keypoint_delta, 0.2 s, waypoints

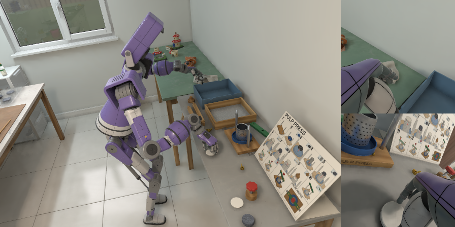R 114 977 1092, 1 100 -1, 81 -1 -59, 36, tips 15 10 124, 16 78 126, 6 44 70, -10 41 63. L 127 856 1836, 59 77 -25, -38 0 -93, 96, tips 15 12 123, 21 -106 124, 4 -106 125, -13 -107 122. Base. Camera 998, -7 54 84, 99 12 0

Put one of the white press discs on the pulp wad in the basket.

R500495500512500492488500508t501503500i500497500m500500501r500500500 L500500500500501500500500500t500500500i500500500m500500500
